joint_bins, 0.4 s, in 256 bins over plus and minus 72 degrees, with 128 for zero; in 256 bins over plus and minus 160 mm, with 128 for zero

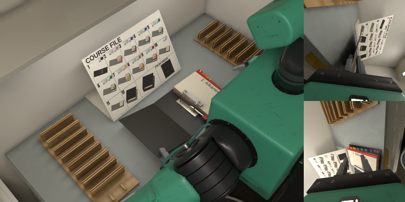R joints 38 89 -103 138 -29 -50 20, 342 -375 990, 72 4 -69, -69 2 -72, 40. L joints 28 40 -110 114 -65 -73 4, 343 79 907, 89 -38 -26, 14 -32 94, 12. Torso joints 835. Base. Camera -86 574 2086, 42 -43 -79, -72 -70 0

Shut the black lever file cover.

129 145 148 116 190 166 82 93 133 106 130 134 149 113 68 35 128 128 128 128
